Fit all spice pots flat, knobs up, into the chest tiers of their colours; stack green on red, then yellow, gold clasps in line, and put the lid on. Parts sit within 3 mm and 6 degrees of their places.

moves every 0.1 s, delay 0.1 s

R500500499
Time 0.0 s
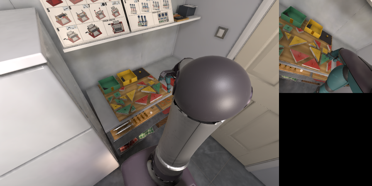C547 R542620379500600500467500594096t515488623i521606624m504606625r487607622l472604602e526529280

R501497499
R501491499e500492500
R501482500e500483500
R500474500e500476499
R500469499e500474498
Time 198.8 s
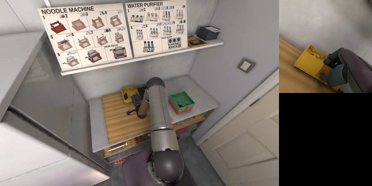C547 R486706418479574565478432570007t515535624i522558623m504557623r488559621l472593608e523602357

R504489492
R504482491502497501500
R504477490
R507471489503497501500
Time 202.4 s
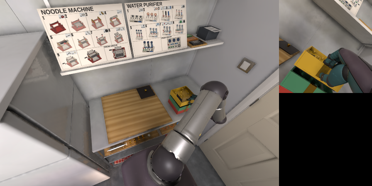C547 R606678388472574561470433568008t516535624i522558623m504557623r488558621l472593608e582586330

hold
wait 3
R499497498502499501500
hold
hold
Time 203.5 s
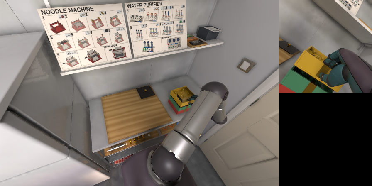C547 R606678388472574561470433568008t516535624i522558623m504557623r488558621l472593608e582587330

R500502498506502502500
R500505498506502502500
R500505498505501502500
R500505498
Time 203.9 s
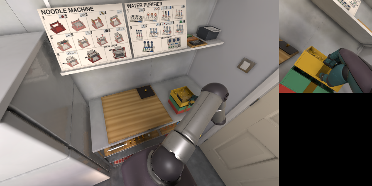C547 R606679388472572563472431566008t516535624i522558623m504557623r488558621l472593608e584589330

R499504498
R500502497503500501500
R500499496
R500497497501500500500
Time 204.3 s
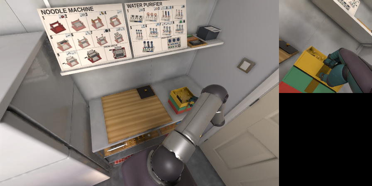C547 R606682388472571565472430565008t516535624i522558623m504557623r488558621l472593608e585591330

R499497498499500499500
R499499500
R499500500500500500500
hold
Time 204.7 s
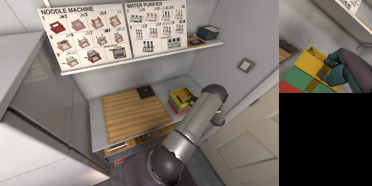C547 R606682387473573563471431567008t516535624i522558623m504557623r488558621l472593608e584591330

R500499498
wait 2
Rt500489500i500506500m500507499r501506499
Rt501484499i499506499m501507499
Rt502484499i498506499m501507499r502506499
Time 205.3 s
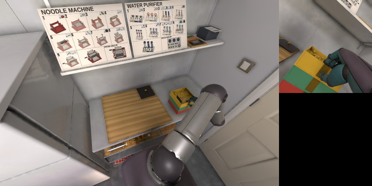C547 R606682388473573563471432567009t516534624i522559623m504557623r488559620l472593608e584591331

R499502499499500500500t500484499i499506499m501508499r500508500
Rt499497500i500504501m500504502r499504501
Rt498503501i501500502m499501503r498502502
Ri500496501m499497502
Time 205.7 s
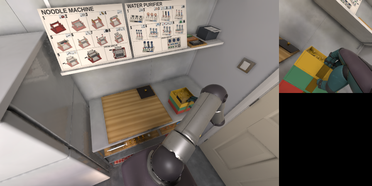C547 R606683388472573563472431567036t517516623i521567622m505567622r489568620l473593608e584591331

Rt499504501i500496501m499498501
Ri500499501m500499501r500499500
hold
Ri500501501
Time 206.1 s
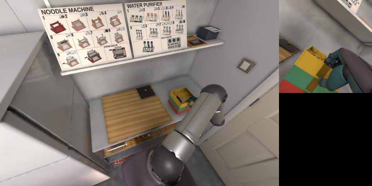C547 R606683388472573562472432567028t515522624i521564624m504565625r488567622l473593608e584591331

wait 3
R499492499
R499485499
R499473499
R499466498
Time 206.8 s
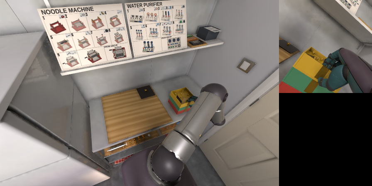C547 R606680388472573563472432567028t515522625i521565625m504565625r488567621l473593608e584590331

R500466499
R499473499
R499484499
R499492499
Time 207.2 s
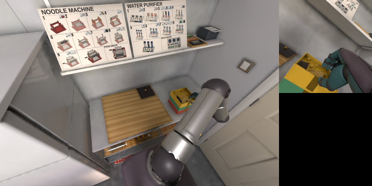C547 R606670388473573562471432567028t515522625i521565625m504565625r488567621l473593608e581582329

hold
hold
hold
R499494499t500498500i496507500m500486488r501484489l501485503
R496489501500500499500i495509500m502477458r502471458l505456493
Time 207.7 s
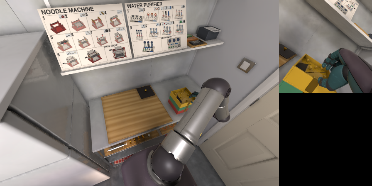C547 R606669388472573562471432567028t515522625i521565625m504565625r488566621l473593608e580580329

R485483508498500497500i496508500m502481455r502478451l507446468
R472481518496500494500i497503500m501494465l505463450
R455484531493500490500m500501486r500502486l501489461
R441490540491499487500i499500500r500500497l499503483
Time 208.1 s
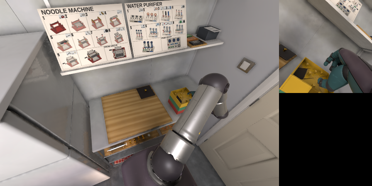C547 R601664392475576560469435569023t515520625i516574626m506543577r490541572l479536571e575575330

R432495546489499486500r500500498l500501496
R429498548489499485500r500500498l501500498
R429501548489499485500r500500498l501500498
R429506547490499484500r500500498
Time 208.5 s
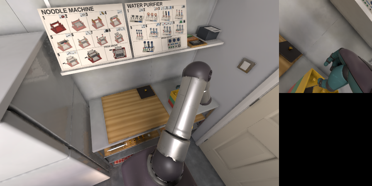C547 R580663407488586550459450576024t515520625i515573626m506544575r490541569l479538562e556565335

R431515546491500484500r500500498l500500499
R433524545491500485500l500500499
R435533543491500485500
R436537543492499486500
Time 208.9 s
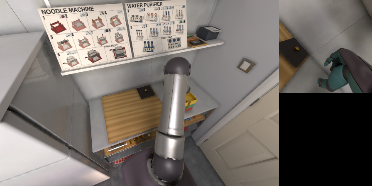C547 R558669423503592540451467581024t515520625i515574626m506544575r490541567l479539560e538562339

R436540542492499485500
R437541542493500485500
R437541542493500485500
R438542542493499486500
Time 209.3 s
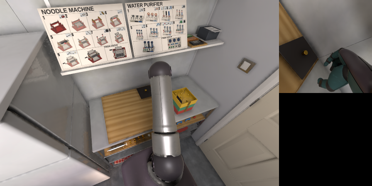C547 R538683437518594530446484583024t515520625i515574626m506544575r490541567l479539560e523571346

R445541538494499487500
R455539531496500489500
R470531521498500492500
R483523512
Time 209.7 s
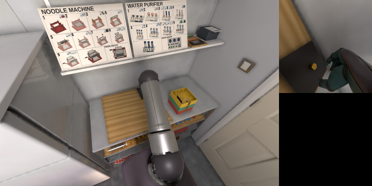C548 R521696449531592523444498583024t515520625i515574626m506544575r490541567l479539560e513586352

R494514505
hold
hold
hold
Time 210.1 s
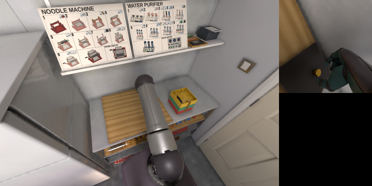C548 R518701452534591523444500583024t515520625i515574626m506544575r490541567l479539560e508594353

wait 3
R502500499
hold
hold
R501499498
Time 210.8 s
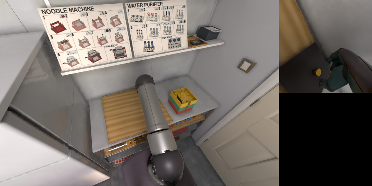C547 R518702452534591523444500583024t515520625i515574626m506544575r490541567l479539560e508594354

hold
hold
hold
R501508499t500506500i500495500
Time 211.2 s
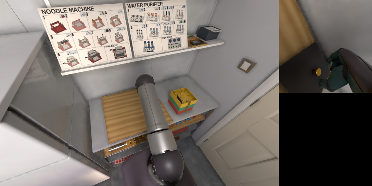C547 R519702452534591523444500583024t515520625i515574626m506544575r490541567l479539560e508594354

R501516499500499500500
R501517498i500494500
R501511499500499500500t500505500i500494500
R501504499t500504500i500494500
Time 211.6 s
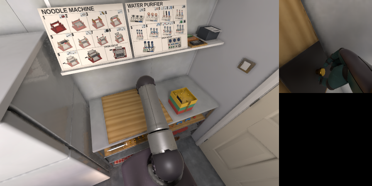C548 R519706452534591523443500582015t515525625i515568626m506543574r490541567l479539560e510597354

Rt500505500i500494500
Rt500499500i500494500
Rt500499500i500494500
Rt500505499i500496499m500500499r500500499
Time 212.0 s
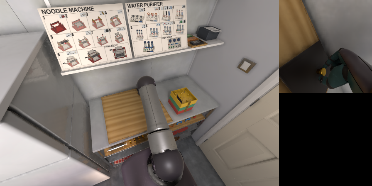C547 R519707452533591523443500582011t515527625i515563626m506543574r490541567l479539560e510598355

Rt501511497i501493497m500500497r500500497l500500498
Rt501512497i501493497l501500497
R500499498t501512497i501491497m500500497r500500497
R500494499m500500497r500500497l501501497
R500487499t501510498m500500497r500500497
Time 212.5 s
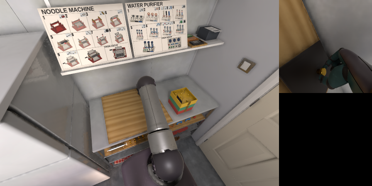C547 R519707452533591523443500582009t515529624i515562625m506544572r490540564l479539557e510598355

R501474498m500500497r500500497l500500498
R503462497m500500497r500500497l500500498
R511452493
R521447487m500500497r500501497l500501498
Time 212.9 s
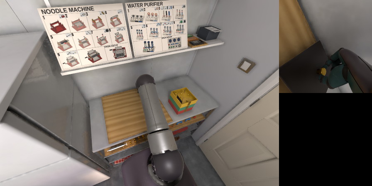C548 R519702452533591523443500582009t515529624i515562626m506544569r490540561l479540555e509593353

R534444480e514451483
R544443475i502490497m500500497r500501498l500501498e520449480
R549444472e522451478
R553447470m500501498r500501498l500501499
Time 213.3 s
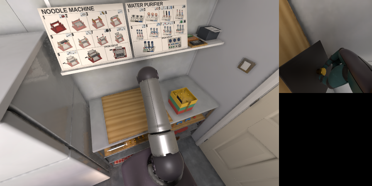C548 R528682446533591524443500582009t515529625i515562626m506544565r490541558l478541552e512577348

R557457467
R562468464
R568481462
R571490461
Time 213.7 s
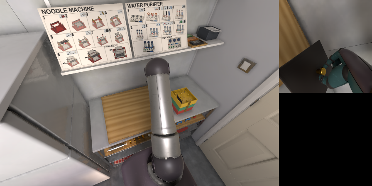C547 R546667436533591524443500582009t515529625i516562626m506545563r490542556l478542551e520563340

R572496460
R572497460
R572497459500501500500
R571497460
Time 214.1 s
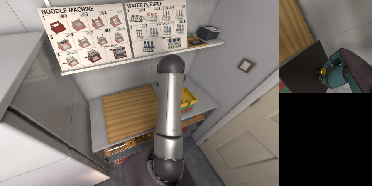C547 R570665423533591523443500582009t515529625i516562626m506545563r490542556l478542551e532558336

R566499462
R558501467e533503495
R541503475
R526503484
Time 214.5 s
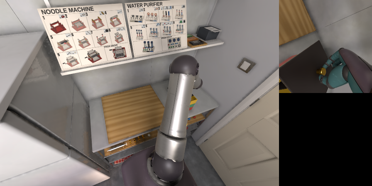C547 R592665410534591523444500583009t515529625i516562626m506545563r490542556l478542551e543558334

R511503492
hold
hold
hold
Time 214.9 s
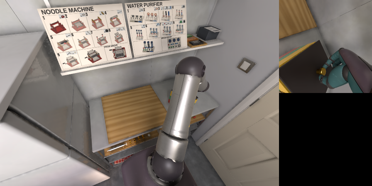C547 R599666407533591523444500583009t515529625i516562626m506545563r490542556l478542551e548559334

hold
hold
hold
hold
